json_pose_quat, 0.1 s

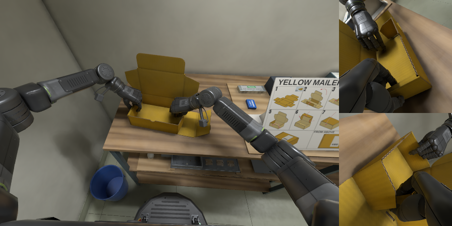R 506 -25 839, 28 6 -96, 6 99 8, 0, tips 17 43 123, 18 58 127, 5 52 124, -13 50 120, -27 52 109. L 513 181 864, 3 1 -100, 9 100 1, 4, tips 14 -30 124, 17 -53 123, 7 -44 58, -10 -43 57, -22 -42 52. Base. Head 2 50. Camera 72 1 1402, 62 2 -78, 3 -100 0
{"right": {"position": [0.506, -0.025, 0.839], "rotation": [0.142, 0.034, 0.989, 0.038], "gripper": 0.000, "thumb": [0.017, 0.043, 0.123], "index": [0.018, 0.058, 0.127], "middle": [0.005, 0.052, 0.124], "ring": [-0.013, 0.050, 0.120], "little": [-0.027, 0.052, 0.109]}, "left": {"position": [0.513, 0.181, 0.864], "rotation": [0.013, 0.045, 0.999, 0.006], "gripper": 0.004, "thumb": [0.014, -0.030, 0.124], "index": [0.017, -0.053, 0.123], "middle": [0.007, -0.044, 0.058], "ring": [-0.010, -0.043, 0.057], "little": [-0.022, -0.042, 0.052]}, "base": [0.000, 0.000, 0.000], "head": [0.030, 0.881]}

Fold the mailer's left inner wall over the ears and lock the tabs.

{"right": {"position": [0.503, -0.030, 0.815], "rotation": [0.130, 0.028, 0.991, 0.019], "thumb": [0.018, 0.062, 0.115], "index": [0.020, 0.039, 0.120], "middle": [0.005, 0.049, 0.123], "ring": [-0.012, 0.050, 0.120]}, "left": {"position": [0.512, 0.186, 0.860], "rotation": [0.002, 0.044, 0.999, 0.000], "gripper": 0.008, "thumb": [0.014, -0.029, 0.124], "index": [0.015, -0.064, 0.125], "middle": [0.006, -0.044, 0.072], "ring": [-0.010, -0.041, 0.062], "little": [-0.021, -0.040, 0.059]}}
